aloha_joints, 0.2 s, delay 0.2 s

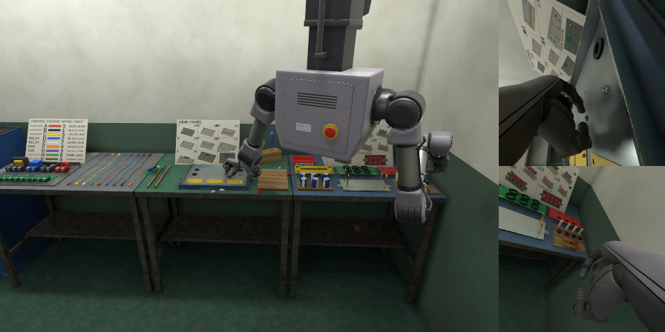R joints 2 12 124 9 -89 7, 460 -310 1007, 0 0 -100, 100 -1 0, 6, tips 15 32 108, 22 62 110, 5 43 75, -11 40 66, -27 37 60. L joints 10 27 42 -42 -60 63, 336 698 810, -50 49 -71, -55 -81 -17, 6, tips 16 -31 108, 22 -61 109, 5 -43 73, -11 -40 65, -27 -38 59. Torso joints 552. Base. Camera -968 -353 1599, 76 51 -40, 55 -83 -1
[0.179, 0.471, 0.725, -0.738, -1.051, 1.100, 0.06, 0.016, -0.031, 0.108, 0.022, -0.061, 0.109, 0.005, -0.043, 0.073, -0.011, -0.040, 0.065, -0.027, -0.038, 0.059, 0.041, 0.202, 2.172, 0.162, -1.555, 0.119, 0.06, 0.015, 0.032, 0.108, 0.022, 0.062, 0.110, 0.005, 0.043, 0.075, -0.011, 0.040, 0.066, -0.027, 0.037, 0.060, 0.552, 0.000, 0.000, 0.000]

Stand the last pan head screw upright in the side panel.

[0.154, 0.482, 0.789, -0.702, -1.077, 1.072, 0.06, 0.016, -0.032, 0.108, 0.022, -0.061, 0.109, 0.005, -0.043, 0.074, -0.011, -0.040, 0.066, -0.027, -0.037, 0.059, 0.041, 0.202, 2.172, 0.161, -1.555, 0.119, 0.06, 0.016, 0.031, 0.108, 0.023, 0.062, 0.110, 0.005, 0.043, 0.074, -0.011, 0.040, 0.066, -0.027, 0.037, 0.060, 0.552, 0.000, 0.000, 0.000]
